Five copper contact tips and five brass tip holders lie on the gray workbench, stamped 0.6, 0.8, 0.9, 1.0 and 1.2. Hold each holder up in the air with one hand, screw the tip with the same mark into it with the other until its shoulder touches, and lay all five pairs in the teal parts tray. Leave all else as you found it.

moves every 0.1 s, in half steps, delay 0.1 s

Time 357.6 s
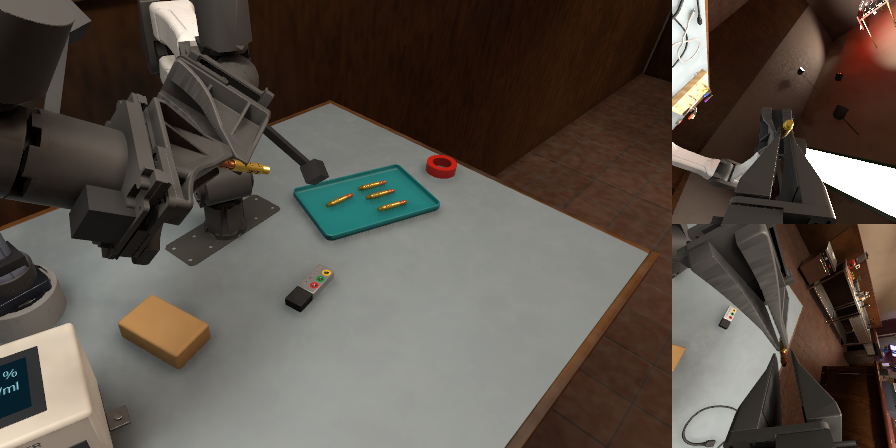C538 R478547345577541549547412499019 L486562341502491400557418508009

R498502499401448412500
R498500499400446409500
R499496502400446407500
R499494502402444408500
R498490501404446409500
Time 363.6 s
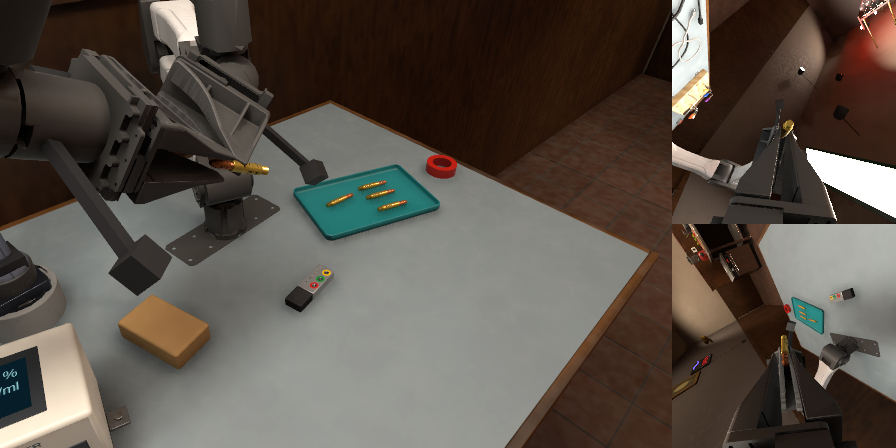C538 R478548345559537572466592480020 L486562341502491400557418508009

R495500503477486477500
hold
hold
R499500498520512520487
R498500499543524540500
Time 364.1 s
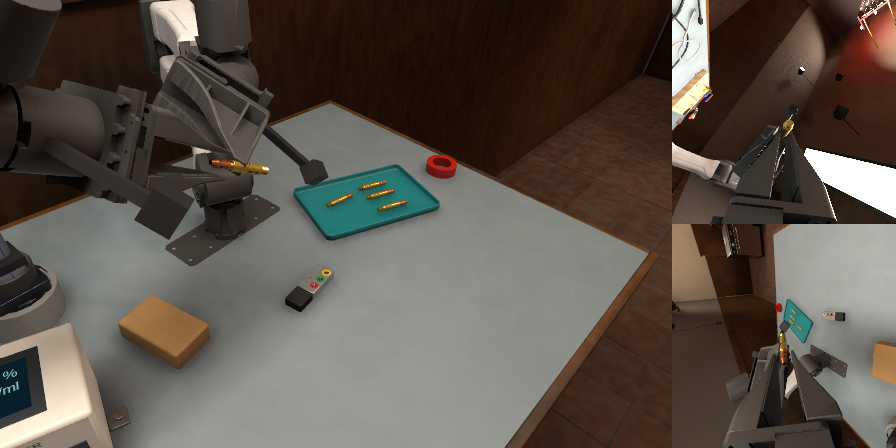C538 R478548345558540571487590459020 L486562341502491400557418508009

R498498499568538563500
R498498499582548580497
R500496500592554590500
R501496502597554594500
R499496504598554592500
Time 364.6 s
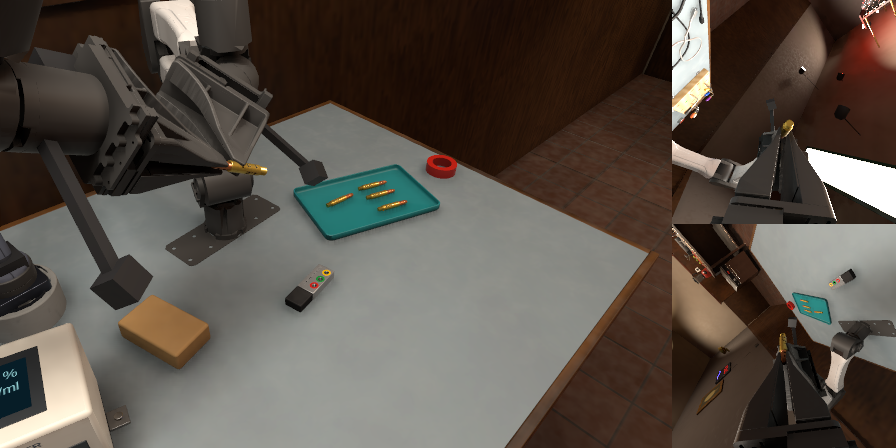C538 R478548345561533572442581512007 L485562341501492400557418508009

R498494506598554590500
R501494504598554590500
R501494504600554591500
R501494504600554591500
R503492505600554591500
